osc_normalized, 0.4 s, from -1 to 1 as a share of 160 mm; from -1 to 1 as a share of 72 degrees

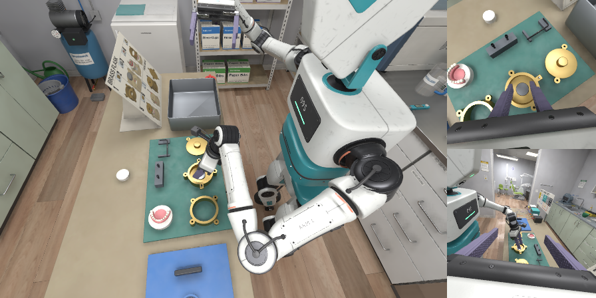R 407 -246 1287, 11 94 -33, 99 -11 1, 128. L 466 38 936, 36 -13 -93, -34 -94 0, 46. Base. Camera 419 445 1615, -6 -60 -80, -100 5 4

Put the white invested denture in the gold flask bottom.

[0.000, 0.000, 0.000, 0.000, 0.000, 0.000, -1.00, 0.000, -0.004, 0.154, 0.134, -0.047, -0.343, -0.34, 0.000, 0.000, 0.000]
